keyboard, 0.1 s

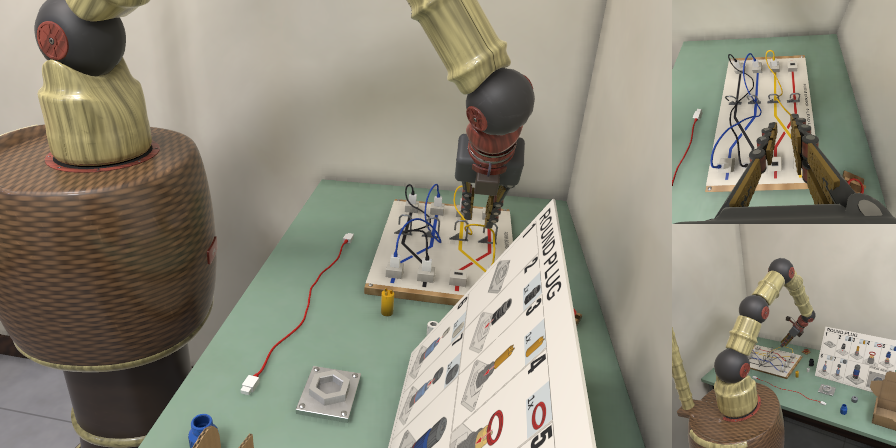R 241 402 854, 13 81 57, 97 0 -23, 22. Camera 531, 0 45 89, 100 0 0

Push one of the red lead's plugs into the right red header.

> a5 r2 s3 z10
